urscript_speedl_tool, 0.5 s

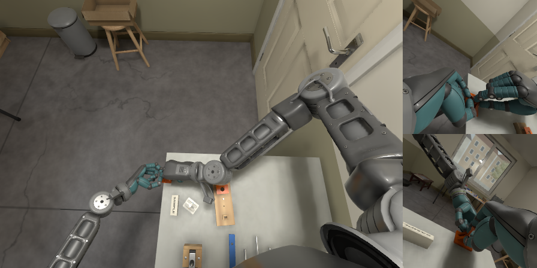R -126 701 104, -41 91 6, -90 -41 14, 1, tips 15 36 123, 16 60 125, 7 45 63, -10 43 56. L -143 720 107, 94 35 0, 10 -29 -95, 0, tips 18 -36 105, 19 -57 107, 7 -43 73, -10 -40 65. Base. Camera 729, 0 93 36, 100 0 0

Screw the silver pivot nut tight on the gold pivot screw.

speedl(in_tool([0.000, 0.000, 0.000, 0.00, 0.00, 0.00]), a=5) # right
rq_move(255) # right
set_thumb([0.000, 0.000, 0.000]) # right
set_index([0.000, 0.000, 0.000]) # right
set_middle([0.000, 0.000, 0.000]) # right
set_ring([0.000, 0.000, 0.000]) # right
speedl(in_tool([0.002, 0.002, 0.006, 0.02, -0.01, -0.04]), a=5) # left
rq_move(255) # left
set_thumb([-0.001, 0.000, 0.001]) # left
set_index([0.000, 0.000, 0.001]) # left
set_middle([0.000, 0.000, 0.000]) # left
set_ring([0.000, 0.000, 0.000]) # left
set_base([0.000, 0.000, 0.000])
